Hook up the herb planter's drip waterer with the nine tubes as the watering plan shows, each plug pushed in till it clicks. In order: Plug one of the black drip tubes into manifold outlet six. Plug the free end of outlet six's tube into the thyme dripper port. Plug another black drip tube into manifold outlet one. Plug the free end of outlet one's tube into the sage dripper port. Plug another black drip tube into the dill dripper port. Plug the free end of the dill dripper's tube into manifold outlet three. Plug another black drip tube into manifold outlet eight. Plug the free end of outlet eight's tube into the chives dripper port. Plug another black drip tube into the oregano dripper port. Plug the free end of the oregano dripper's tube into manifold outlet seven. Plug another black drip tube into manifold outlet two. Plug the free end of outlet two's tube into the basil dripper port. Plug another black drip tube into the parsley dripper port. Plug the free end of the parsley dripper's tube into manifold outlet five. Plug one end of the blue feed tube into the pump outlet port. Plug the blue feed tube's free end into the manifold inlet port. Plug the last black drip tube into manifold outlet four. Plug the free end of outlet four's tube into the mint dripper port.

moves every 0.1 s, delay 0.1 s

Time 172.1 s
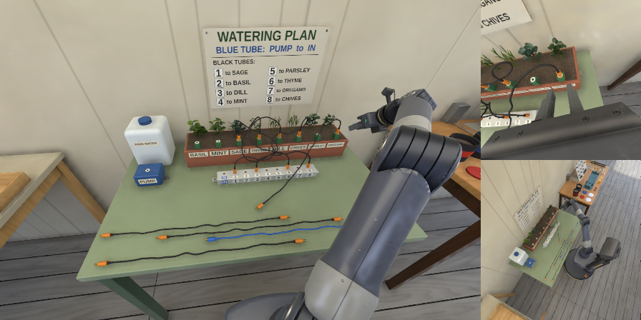C541 R617604414485576563598501522026e573553311 E494541

R506488458485511498500
R505494456484511498500
R499501456484511498500
R490508459484511499500
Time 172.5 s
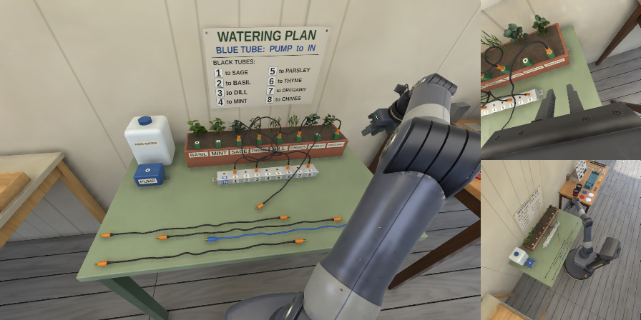C541 R618601396497589545600501505026e568546303 E494541

R479513465484511500500
R471515472484511501500
R464517480484511501500
R462518486485511501500
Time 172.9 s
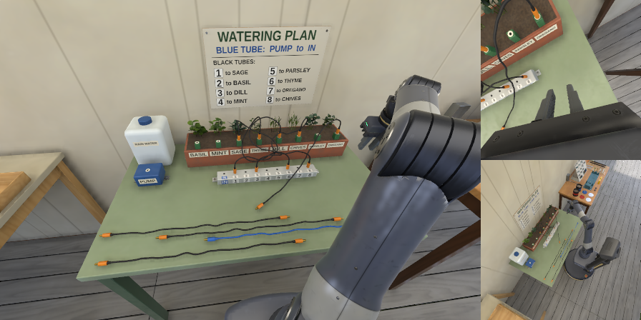C541 R607607383502597524599501488026e560541299 E494541

R459518489484512503500
R460517490485511504500
R461517491485511504500
R460517491485511505500
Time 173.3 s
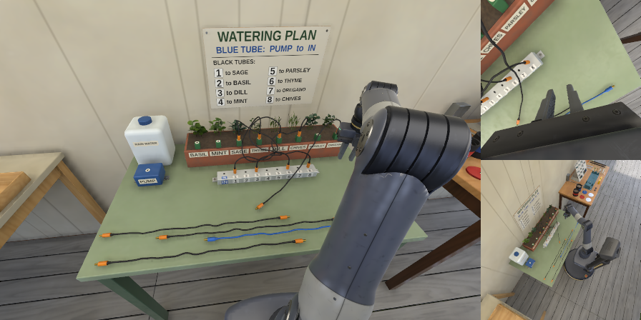C541 R589615379500600501596500470026e555542303 E494541

R460518491486511505500
R461518490486511506500
R461517491486511507500
R462516491487511507500
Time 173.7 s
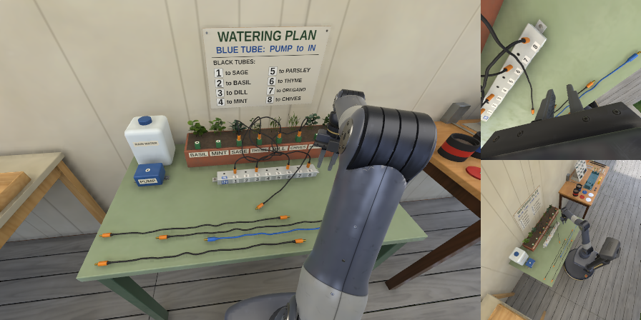C541 R572623375490597480589500454026e552544309 E494541

R462516491487510508500
R460517491487511509500
R461518491488511509500
R461517491488511509500
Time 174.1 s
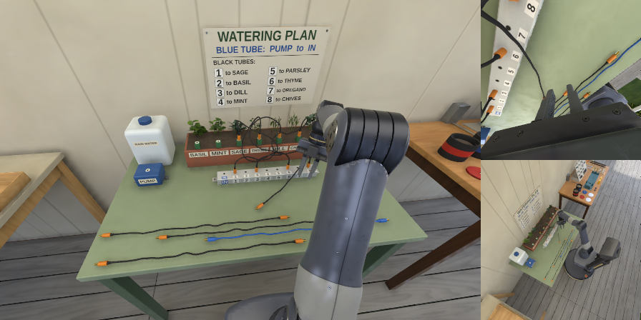C541 R554631371474590465580500440026e550548315 E494541

R462517492488511510500
R462517492489511511500
R466515492491511510500
R469514492492509509500
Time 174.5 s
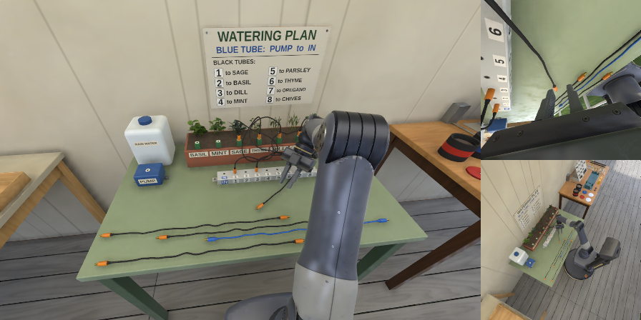C541 R538638368454578456569500428026e549552321 E494541

R475511494495507507500
R480509495497505505500
R487506496498502503500
R492504498
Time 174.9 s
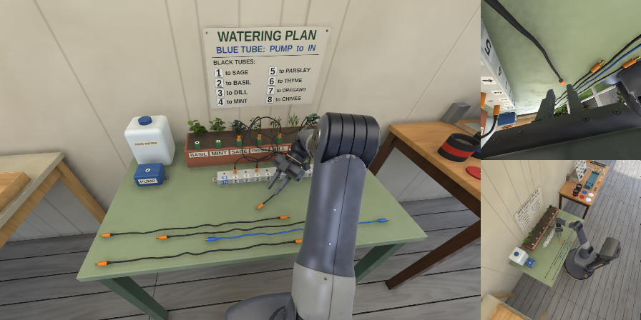C541 R529643366446571455564500423026e548554323 E494541

hold
hold
hold
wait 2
R496502495500500500497
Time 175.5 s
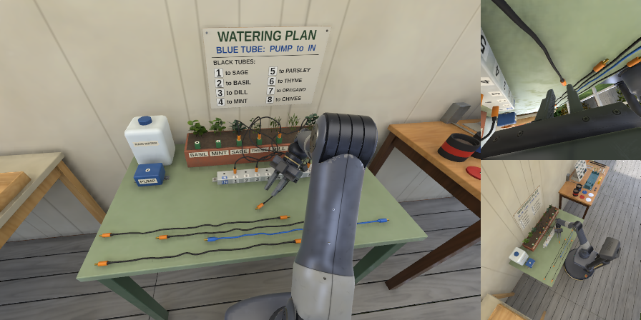C541 R528643365445571455564500423026e547554323 E494541

R491505490
R488506486500499500500
R486508485
R488509487
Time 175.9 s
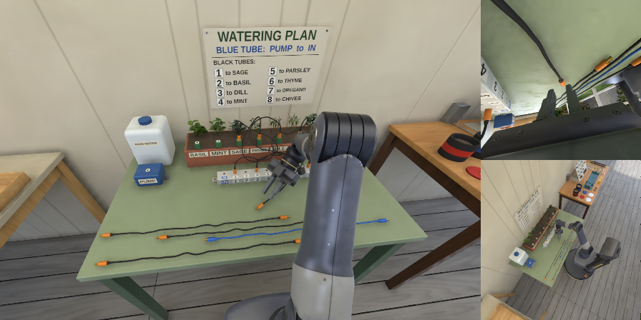C541 R524646361446571454564500423023e545552321 E494541

R490509489
R494508493
R497508496
R499507498
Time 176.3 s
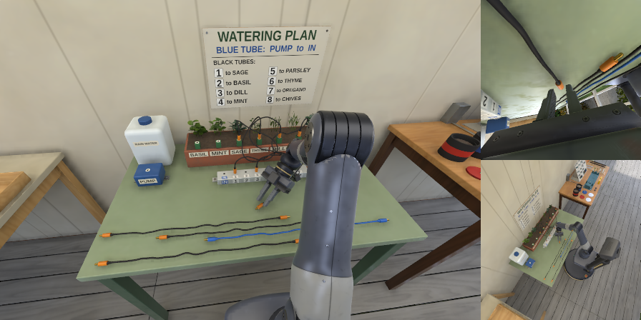C541 R520650357446571454564500423023e544552322 E494541

R500505499
hold
hold
R500500499500500500478
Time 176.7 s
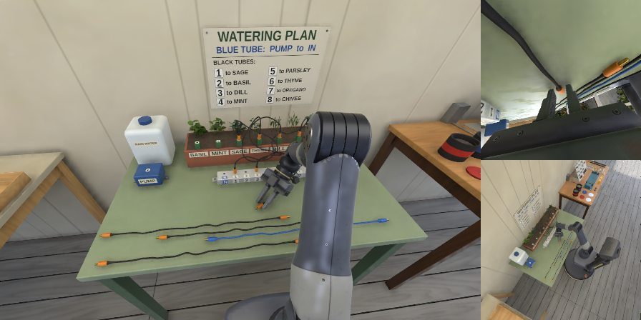C541 R520652357446571454564500423023e544553322 E494541

hold
hold
hold
hold
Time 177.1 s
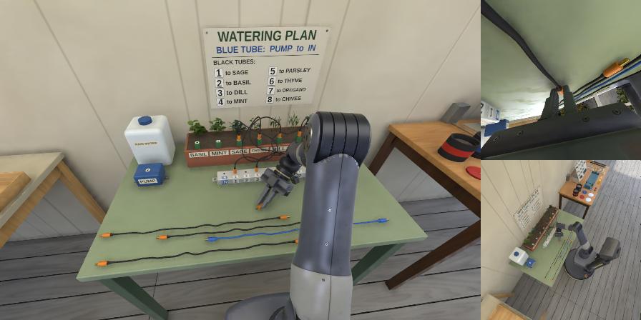C541 R520652357446571454564500423012e544553322 E494541

hold
R504492502
R507485504502499499500
R511480507505498494500
R514479509508498490500
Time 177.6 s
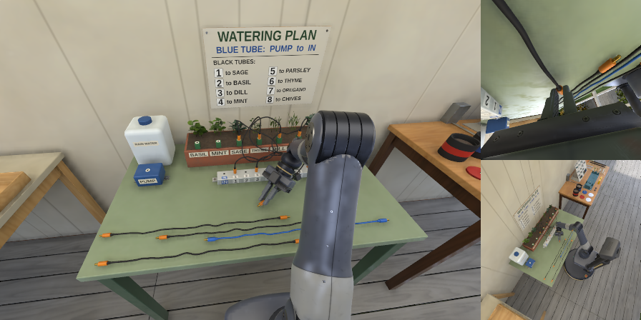C541 R522647359449574456565500424012e544550319 E494541

R517480511511498488500
R518483512512497487500
R519487512513497486500
R520489512513497486500
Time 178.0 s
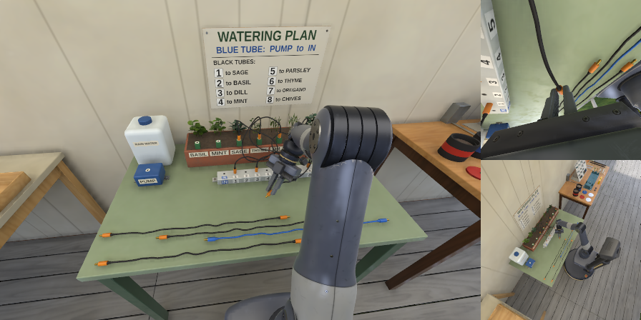C541 R530639365467589469568500427012e542544310 E494541

R520491512512497487500
R520493513512497487500
R520494513513497487500
R520494513513497487500
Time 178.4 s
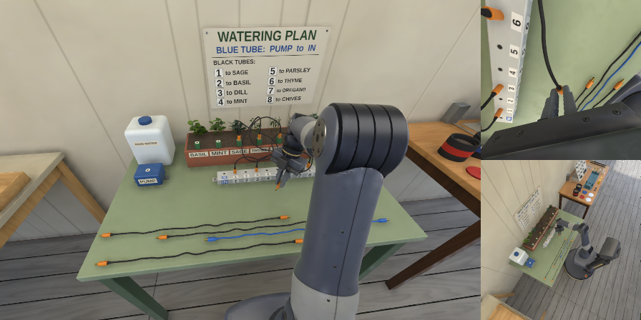C541 R539636370486598486572500430012e540540303 E494541

R520494512513497487500
R520495512514497487500
R520496512514497487500
R519496512514497488500
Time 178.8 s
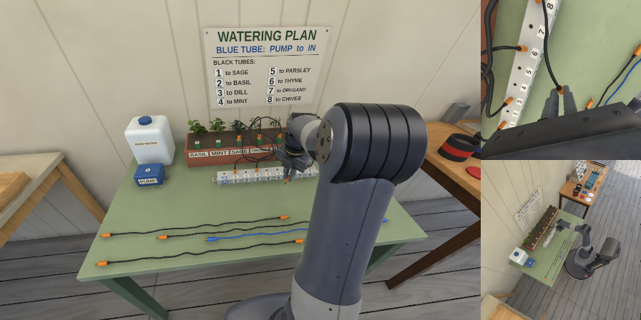C541 R548634376506600506575500434012e539537297 E494541

R518496513514497488500
R518497514514497488500
R517498515514497488500
R516499515514497489500
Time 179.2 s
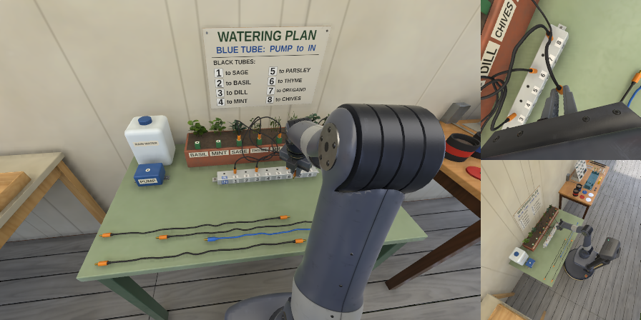C541 R556633383522594527578500437012e538536293 E494541

R515501517514497489500
R512502518514498489500
R509504520515498488500
R506505521514497489500
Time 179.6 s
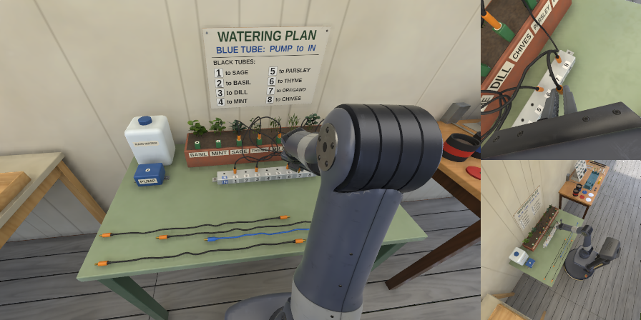C541 R561634391536580547580500440012e537536295 E494541

R505506522512497492500
R504507521508498495500
R504505517504499497500
R504503513
